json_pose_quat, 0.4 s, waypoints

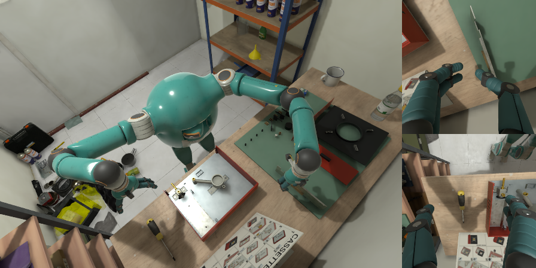R 353 -371 218, 0 -2 -100, -18 98 -2, 126, tips 0 -75 145, 12 74 147, -12 74 147. L 610 172 111, -1 0 -100, 33 94 0, 22, tips 0 20 146, 12 -19 147, -12 -19 147. Base. Camera 727 -192 972, -52 18 -83, 51 85 -13
{"right": {"position": [0.353, -0.371, 0.218], "rotation": [0.002, 0.090, -0.996, 0.010], "gripper": 0.126, "thumb": [0.000, -0.075, 0.145], "index": [0.012, 0.074, 0.147], "middle": [-0.012, 0.074, 0.147]}, "left": {"position": [0.610, 0.172, 0.111], "rotation": [0.003, -0.168, -0.986, 0.002], "gripper": 0.022, "thumb": [0.000, 0.020, 0.146], "index": [0.012, -0.019, 0.147], "middle": [-0.012, -0.019, 0.147]}, "base": [0.000, 0.000, 0.000]}

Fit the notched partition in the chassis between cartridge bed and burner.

{"right": {"thumb": [0.000, -0.076, 0.145], "index": [0.012, 0.074, 0.146], "middle": [-0.012, 0.074, 0.146]}, "left": {"position": [0.627, 0.225, 0.105], "rotation": [0.002, 0.072, -0.997, 0.001]}}
